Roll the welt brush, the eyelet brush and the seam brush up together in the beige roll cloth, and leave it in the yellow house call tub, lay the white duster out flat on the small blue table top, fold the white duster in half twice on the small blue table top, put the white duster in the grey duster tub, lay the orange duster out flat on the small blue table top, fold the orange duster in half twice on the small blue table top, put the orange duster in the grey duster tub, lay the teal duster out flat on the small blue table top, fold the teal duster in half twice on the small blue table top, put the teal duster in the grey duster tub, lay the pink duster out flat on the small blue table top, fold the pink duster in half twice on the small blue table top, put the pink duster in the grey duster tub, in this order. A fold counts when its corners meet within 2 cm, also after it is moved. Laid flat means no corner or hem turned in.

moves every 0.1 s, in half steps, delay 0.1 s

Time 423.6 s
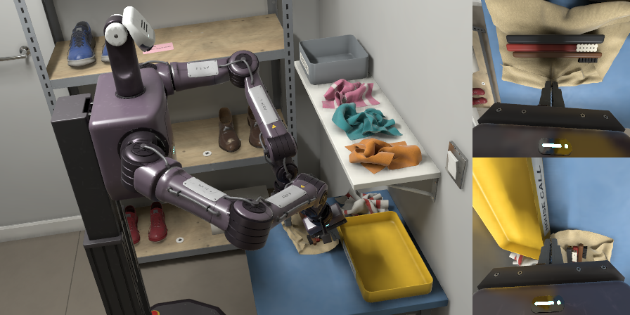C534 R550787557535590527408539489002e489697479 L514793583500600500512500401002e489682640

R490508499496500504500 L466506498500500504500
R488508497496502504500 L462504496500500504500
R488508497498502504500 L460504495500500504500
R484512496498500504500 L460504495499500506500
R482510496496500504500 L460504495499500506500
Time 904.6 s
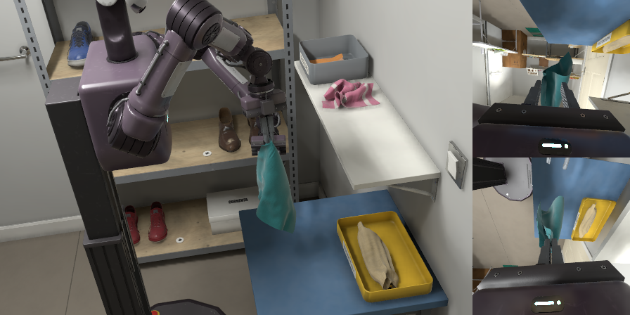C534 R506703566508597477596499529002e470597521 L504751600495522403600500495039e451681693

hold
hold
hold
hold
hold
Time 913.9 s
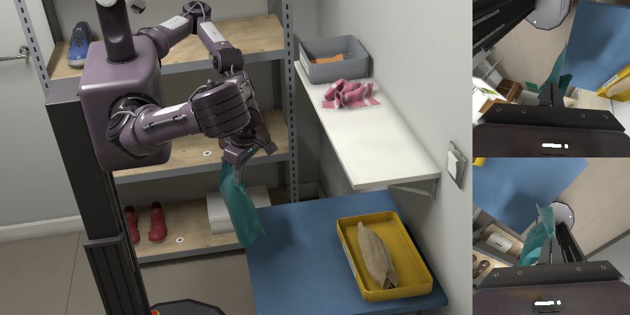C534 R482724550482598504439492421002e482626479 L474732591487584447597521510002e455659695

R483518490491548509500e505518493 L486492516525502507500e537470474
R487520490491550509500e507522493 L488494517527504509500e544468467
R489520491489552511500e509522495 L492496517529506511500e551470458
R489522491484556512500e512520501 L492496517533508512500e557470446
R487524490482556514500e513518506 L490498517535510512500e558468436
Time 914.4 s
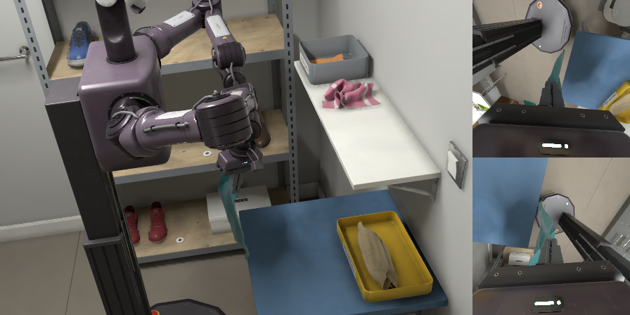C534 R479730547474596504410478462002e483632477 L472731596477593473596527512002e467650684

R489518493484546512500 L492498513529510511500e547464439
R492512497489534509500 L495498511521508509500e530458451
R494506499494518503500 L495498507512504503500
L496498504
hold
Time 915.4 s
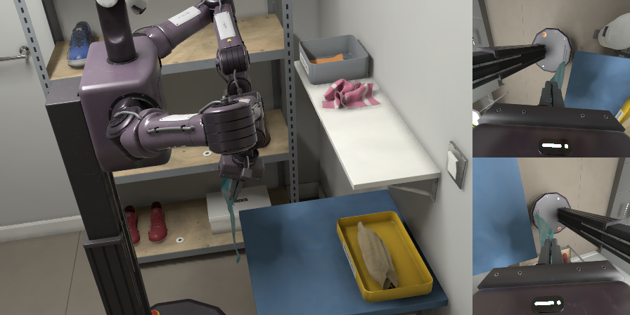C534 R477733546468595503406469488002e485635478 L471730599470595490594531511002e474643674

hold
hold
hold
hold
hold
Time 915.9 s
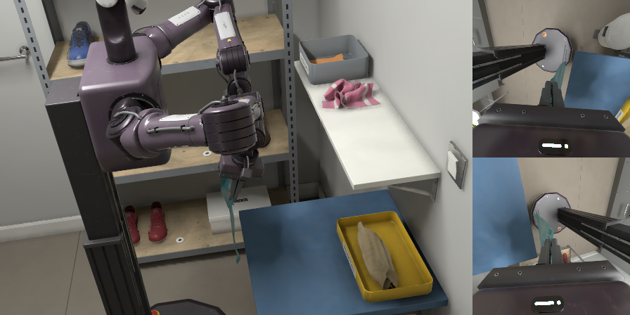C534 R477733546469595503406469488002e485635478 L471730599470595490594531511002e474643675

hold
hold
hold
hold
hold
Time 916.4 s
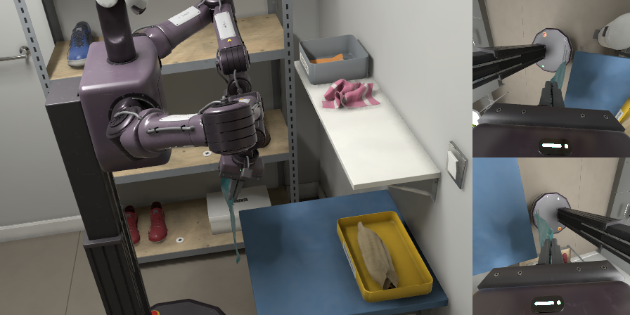C534 R477733546469595503406469488002e485635478 L471730599470595490594531511002e474643675

hold
hold
hold
hold
hold
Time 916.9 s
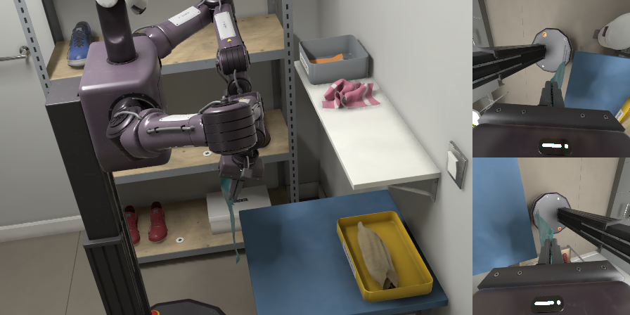C534 R477733546469595503406469488002e485635478 L471730599470595490594531511002e474643675

hold
R492520499500502504500 L490518501500500504500
R486544496499502508500 L485540504499500508500
R486564496499500510500 L485560504499500510500
R488574497499500508500 L487570505499498510500
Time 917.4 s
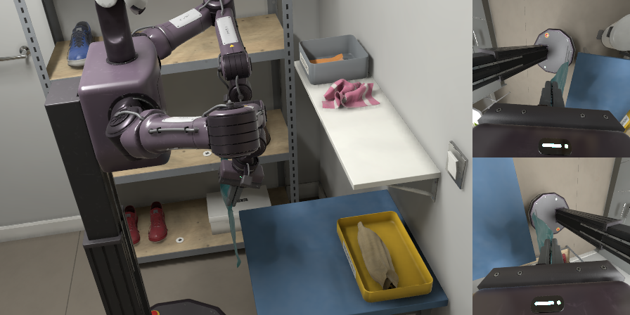C534 R475742546464593503407464489002e488640480 L469738599466593489593536511002e475648674

R492574497500500504500e523560513 L492570503
R498568500e519554512 L498566504
R502566498e514550514 L504564502
R504566498e511556511 L508564503
R508566501e512552514 L512566503e510532483
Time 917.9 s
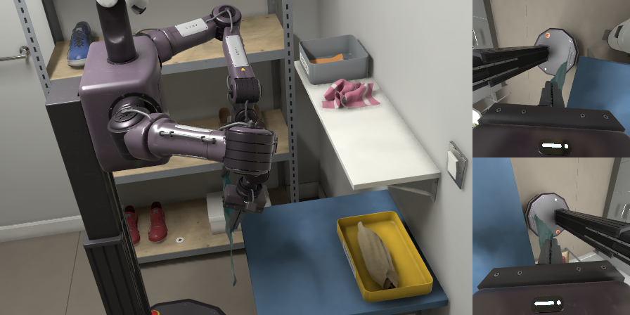C534 R476762545462592503408462489002e493655483 L469758600463592489592538512002e478659671

R512564501500500498500 L516566502498500498500e510526481
R516564502500500496500 L520566504498500496500
R520562502501500494500 L524566505501500494500
R524556505501502492500e503544512 L530562506501500492500
R528554503501502488500e499544508 L534560504501500488500
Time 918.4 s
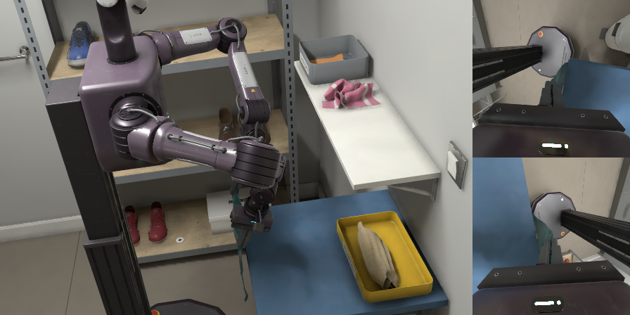C534 R481780546465594503407466489002e495666487 L476776601467594489593535511002e481668666

R536550504502500482500e499532508 L542556505502500482500
R542546505503500478500e497530506 L550554506503500478500
R547536508503500478500e494530499 L556544507503500478500
R552524506503500478500 L558534507503500478500
R560516507503500478500 L566524508503500478500
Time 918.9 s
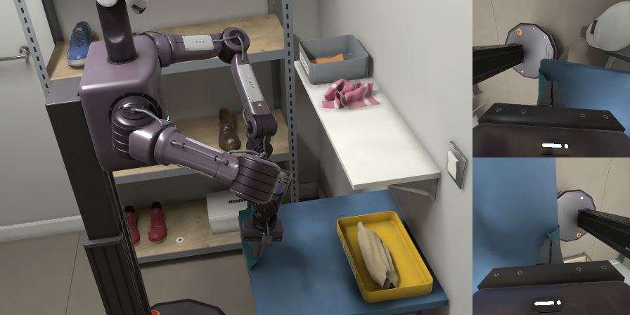C534 R493791547483598505402483488002e494674488 L491790603484598491598517512002e482673661

R566512508503500478500 L569518510503500478500e496520498
R571508510502500480500 L571514510502500480500e496520498
R573506511502500480500 L573512511502500480500e501510490
R573506511502502482500 L575506509502500482500e506506483
R572506508502500484500 L573504509502500484500e506504483
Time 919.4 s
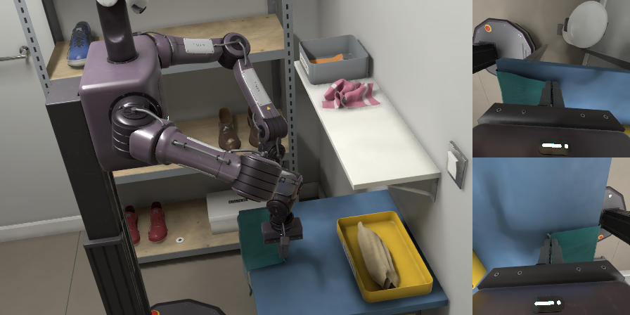C534 R513794550501600507401502489002e495675491 L511794606502600494599499512002e482676659

R572504508502500484500 L572504508500500484500e506506483
R572502508502500486500 L570504508502500484500e507504479
R566502508501500488500 L565504510501500488500e507506475
R562502507501500488500 L561504509501500490500e507508473
R559502509501500490500 L560504507501498490500
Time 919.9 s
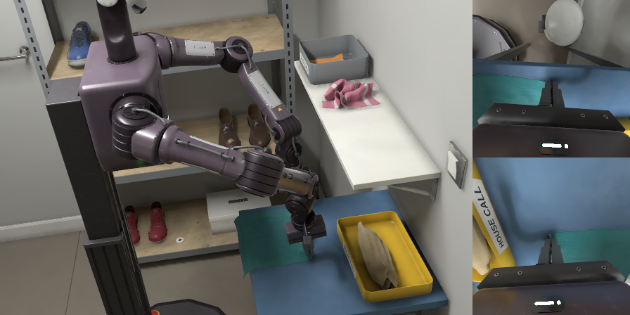C534 R533796552513599509402514488002e497676497 L531796608514599495598487512002e484677654

R556502507501500492500 L554502506501500490500
R544502505501500494500 L544500505e498520482
R528500503501500494500 L528500505500500496500e495522489
R512498503 L512500503e497512492
R502498500
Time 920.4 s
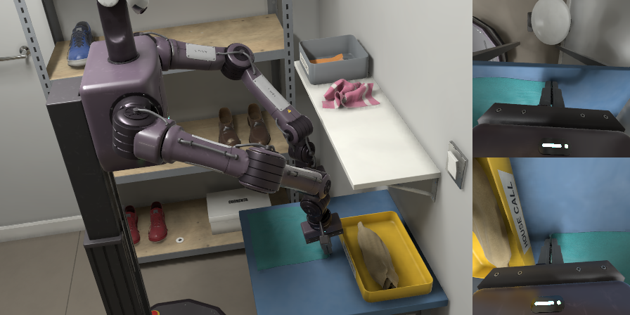C534 R544797553518598510402519488002e498678501 L542797609519598495598482512002e484681650

L498498500500500498500
hold
L498498502
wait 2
R498498502
R498498504 L496496502
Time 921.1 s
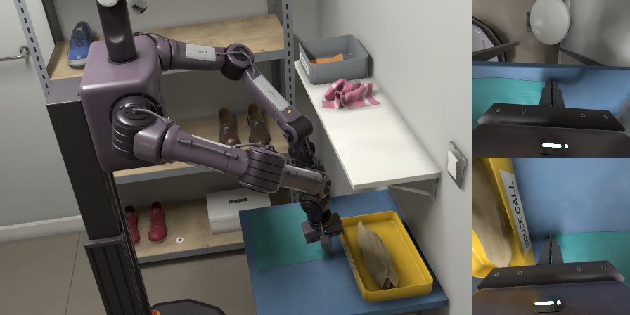C534 R544797553518598510402519488002e498678501 L542797609519598496598481512002e484681650

hold
L498498502
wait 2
R498498500500500500510 L498498500500500500510
R500498500498500500508 L500498502500500498508
R502498500 L502498502
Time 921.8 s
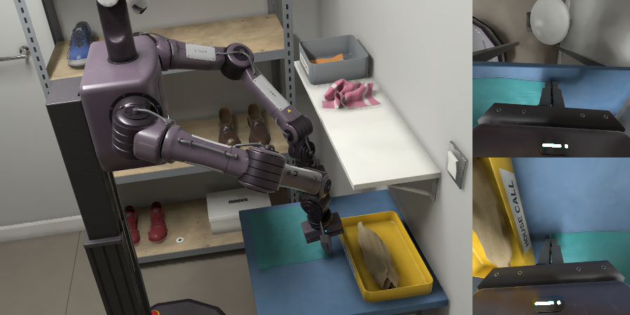C534 R544797553518598509402519488004e498678502 L542797609520598496597481512002e484681651

R504498500500500498511 L502498502500500496511
R504498500 L502498500
R504498498500500498509 L502498502500500496506
R504496500500500496500 L504498500498500496500
R502496500500500496512 L504498502500500496510
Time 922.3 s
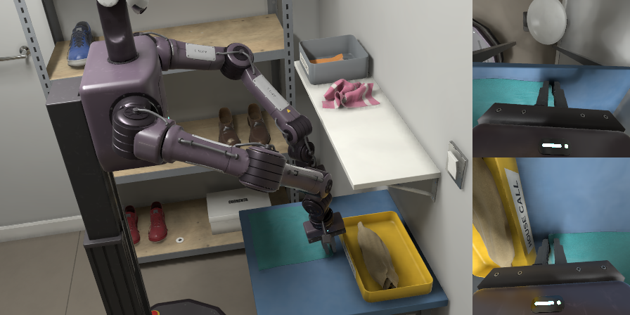C534 R546797553520598509403521488019e498678502 L543797610523597496597478512017e483681651

R504496500 L502496502500500496500
R504496498500500498503 L502496502500500496503
R502496498500500496500 L502496504500500496500
R502496498500500496500 L502494502500500496500
R500492498500500496500 L500492502500500496500
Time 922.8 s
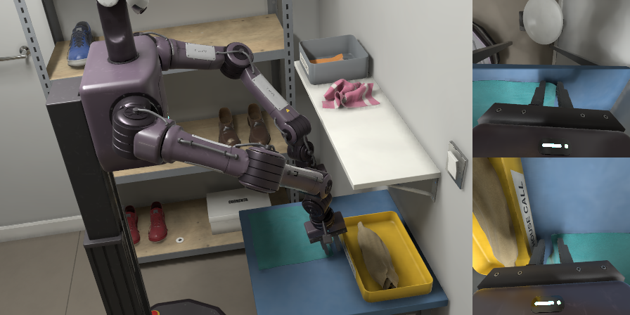C534 R547796553522597510403523488025e498678501 L544796610526596496596474511023e483681652

R500488498499500494500 L500488504500498496504
R500482498499498494500 L498484504498498496500
R498478500500498496503 L496480504498498496500
R496476500500496496500 L494478501500496498500
R494474499498494498500 L494476501498494498500
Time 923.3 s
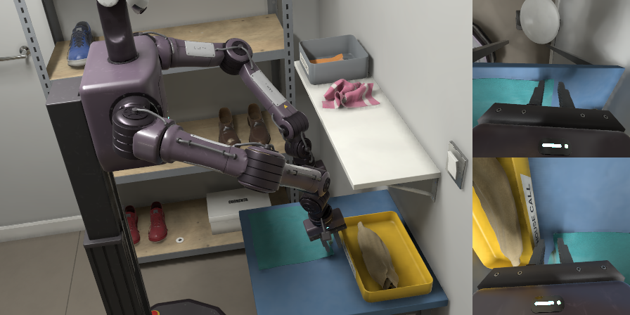C534 R547791553526596510405528487025e498675498 L544792611529596497595471514027e483678656

R486472498496490500500e504476498 L490474499496488498500
R478470501494484501504 L485472494496480500503
R470468500492482501500 L479472493494474501500
R464470500492480501500 L477474493492472501500
R470476500494482501500 L478478495494476501500e500496504
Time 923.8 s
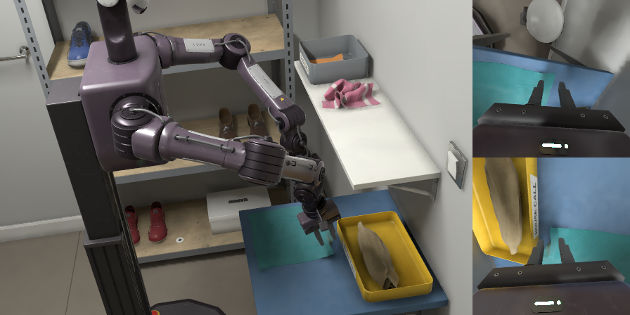C534 R541783553525597508408526471029e498667495 L540785609530595497590472533030e481676661

R478484501496488502500 L485484494496482502500
R488492501498494502500 L492492497
hold
L498498500500500500500
hold
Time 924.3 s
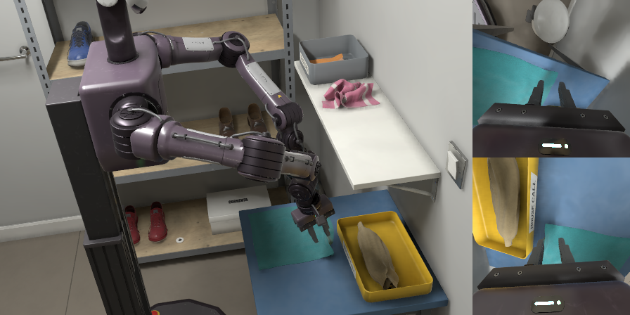C534 R539782553523597508409525465029e498666495 L538783609530595498587474541030e481675662

R498498500500502500496
R502506500500508500500
R506514503500514502491
R511524505500522504500
R518530504500528504487
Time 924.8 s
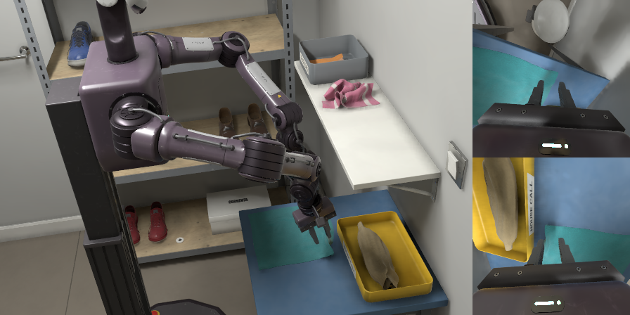C534 R541785553522597505406523475020e499669498 L538782609530595498587474541030e481675662

R516532502500524504500
R512528503500516502500
R506522501500508502500
R504518500
R504518500500500502500
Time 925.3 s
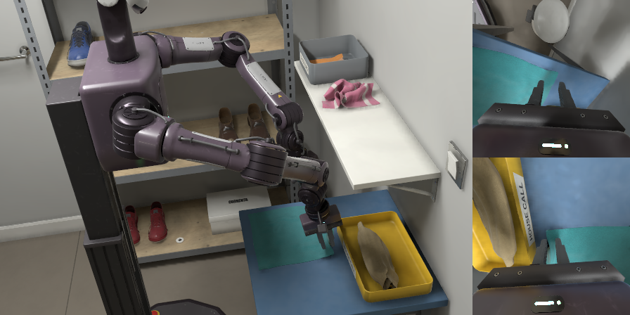C534 R544792554520598502403520488016e499675504 L538783609530595498587474541030e481675662

R502518500500500504497
R502514500
R500512500
R500508500500500500500
R498504500
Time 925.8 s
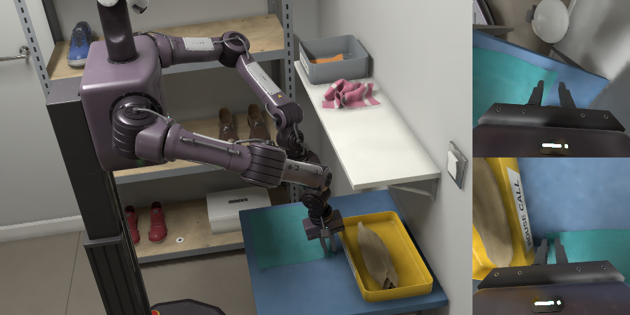C534 R545797554518598502402518488013e499679507 L538783609530595498587474541030e481675662

hold
R498500500500500502497
R498498500500500502508
hold
hold
hold
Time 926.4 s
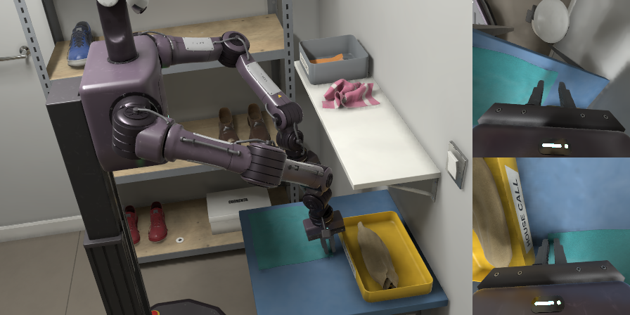C534 R545797554517599502402517488011e499679507 L538783609530595498587474541030e481675662

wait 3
R498500500
R498504500
R498506500
hold
R496502498502500500503
R494502497
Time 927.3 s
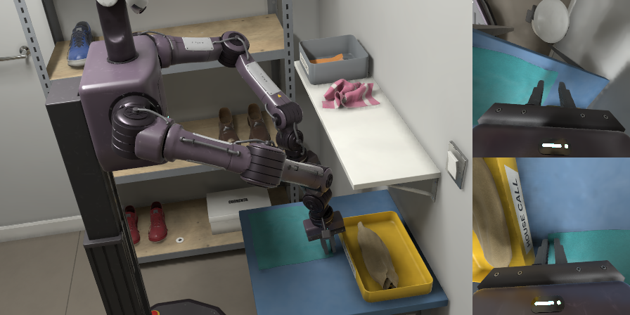C534 R545798554517599502402517488011e499679507 L538782609530595498587473541030e481675662

R490502499500500502506
R486502498498500504500
R482502498499500506503
R482502498
R484502498500500504504
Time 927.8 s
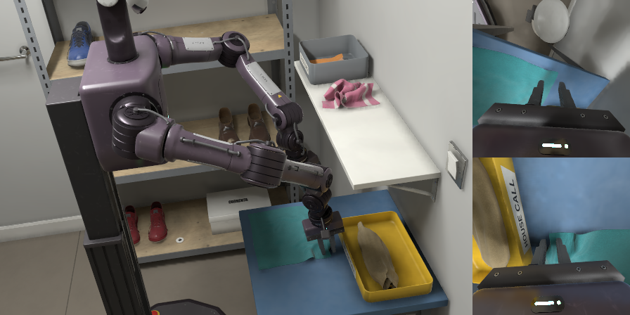C534 R543798554514599502402515488020e499679506 L538783609530595498587474541030e481675662

R482502498500500504500
R482502498500500504503
R484504498500500504500
R484502498500500502503
R484502498500500502500
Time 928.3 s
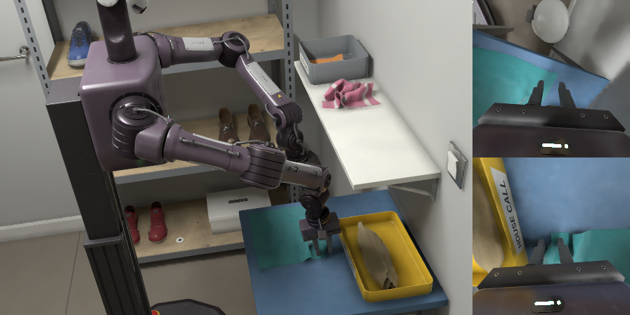C534 R540798553512599502401512488029e499679506 L538783609530595498587474541030e481675662

R488502497500500502500
R490502499
R492502499
hold
hold
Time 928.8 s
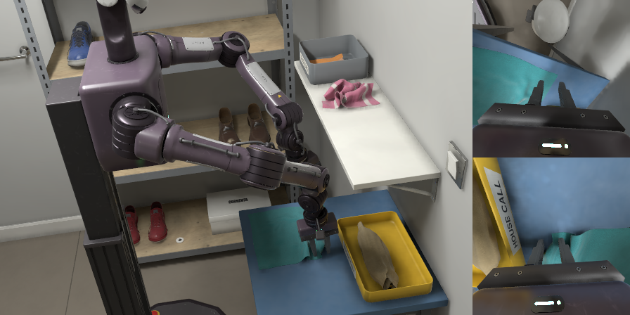C534 R539798553511599501401511488029e499679505 L538783609530595498587474541030e481675662

hold
R494498499504500502500
R494494501507500505496
R496488504511498505500
R495486505515498506493
R493488507517500506500
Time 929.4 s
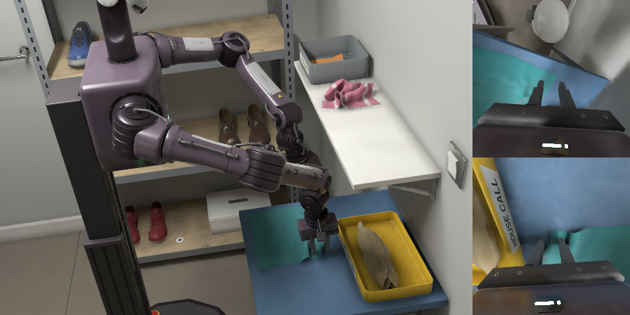C534 R538796554507599510401508488027e498678501 L538783609530595498587474541030e481675662

R493492509519500506492
R493498511521498507500
R490500513521498509496
R490500515519498508500
R490500513519500506500
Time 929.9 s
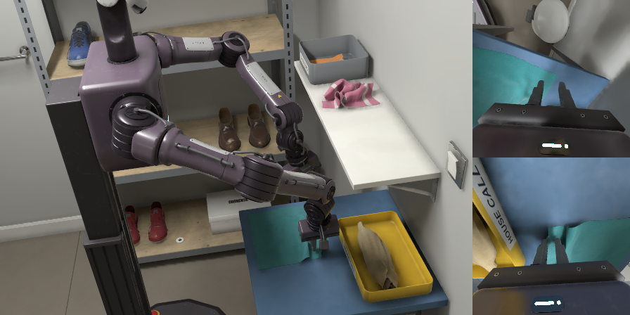C534 R536795557499596528401503488015e496680496 L538783609530595498587474541030e481675662

R491502509517500506500
R493502505514500504500
R496504502510500503500
R496506502508500503497
R498506502508500503506
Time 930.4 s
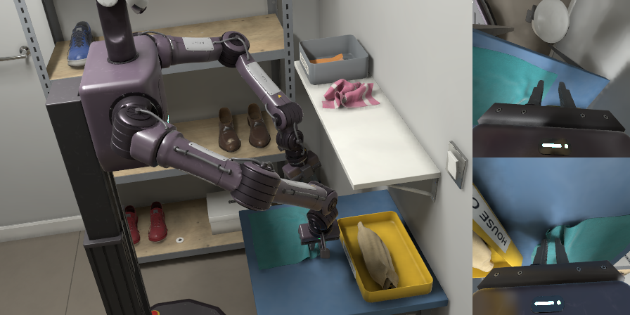C534 R535797559495592540401500488015e494683493 L538783608530595498587474541030e481675662

R498504502
R498502502
R498502500500500500500
hold
hold
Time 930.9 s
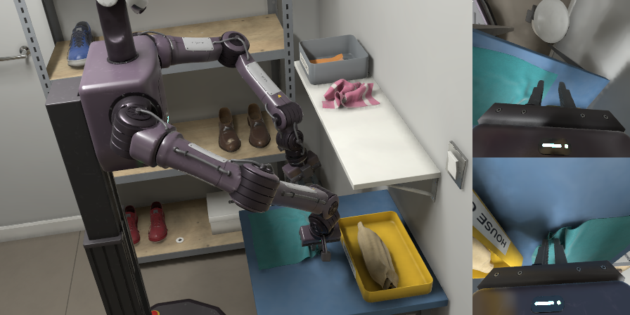C534 R535797559495591542401500488011e493684493 L538783609530595498587474541030e481675662

hold
hold
R496504502
R498506502
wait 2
R498504502498500500507
hold
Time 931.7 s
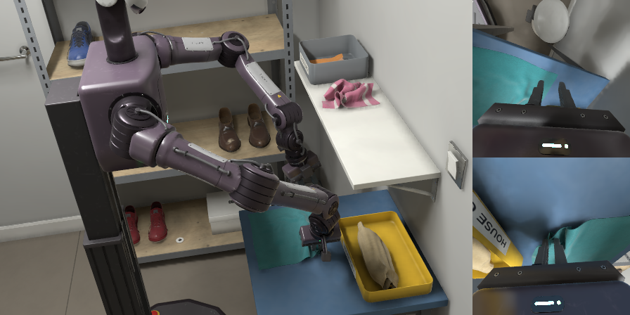C534 R535797559495591542401499488011e494684494 L538782608530595498587473541030e481675662

hold
R498504500
hold
hold
R500504500500500500507
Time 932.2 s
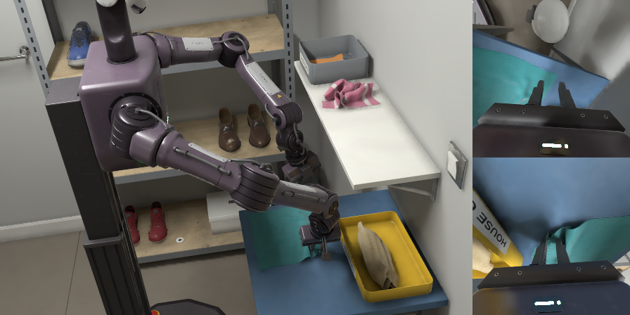C534 R536797559494591542401499488017e494684494 L538783609530595498587474541030e481675662

R502504500
R504504500498500500506
R506504501
R506504501498502500506
R504504500
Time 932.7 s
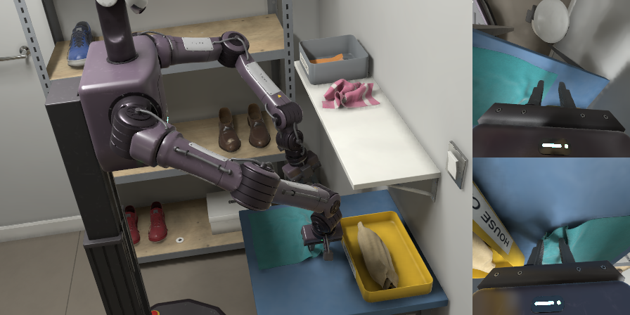C534 R537797559495591542401500488035e494684495 L538783609530595498587474541030e481675662

R504504500500500500500
R504504500
hold
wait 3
R498500498
R498494498
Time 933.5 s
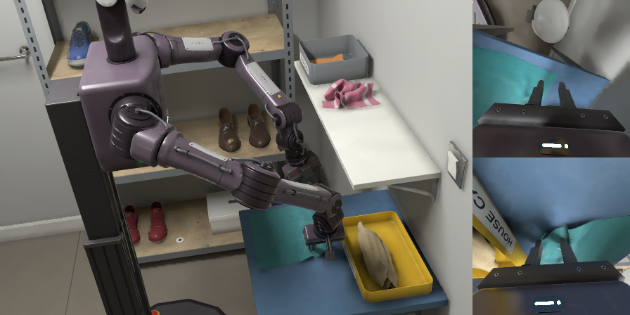C534 R538797559495591542401500488035e494684496 L538782609530595498587474541030e481675662

R500488496
R500480496498500498500
R499478494500500496500
R501482488503500494500
R511486477503500492500
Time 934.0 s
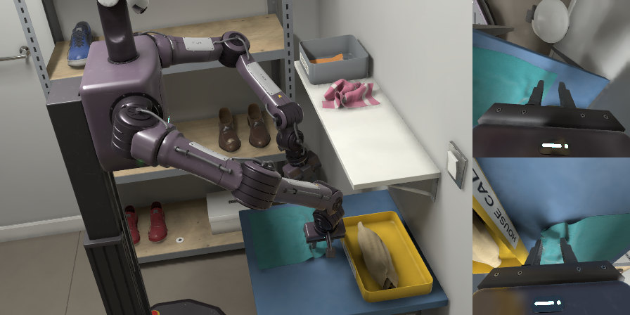C534 R539794558496591542401501488036e494682492 L538783609530595498587474541030e481675662

R517486472505500491500
R520488466505500489500
R520490464505500489500
R517490472505500493500
R510492483505500495500
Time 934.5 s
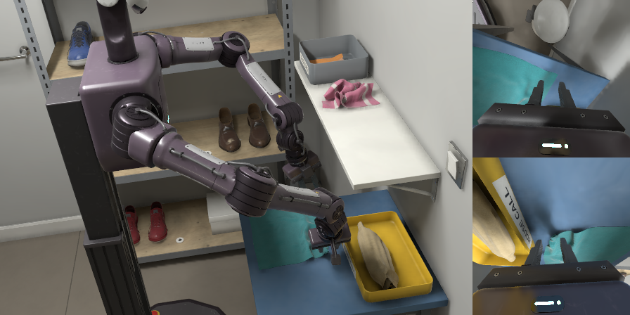C534 R544791549505589546401511489036e491680484 L538783608530595498587474541030e481675662

R505496493
hold
hold
hold
R496498502495496495500
